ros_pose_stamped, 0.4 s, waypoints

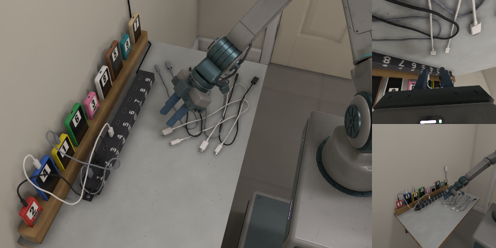R 520 -40 71, 51 49 -71, -69 72 -1, 32. Base. Camera 281 528 891, 18 -55 -81, -95 -31 -1
pose: {position: {x: 0.5201, y: -0.0403, z: 0.0714}, orientation: {x: -0.348, y: 0.857, z: 0.139, w: 0.354}}
gripper: {position: 0.0316}
base: {forward: 0.0000, left: 0.0000, turn_left: 0.000}

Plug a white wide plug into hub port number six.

pose: {position: {x: 0.5214, y: -0.0391, z: 0.0521}, orientation: {x: -0.333, y: 0.862, z: 0.138, w: 0.356}}
base: {forward: -0.0001, left: 0.0000, turn_left: 0.000}
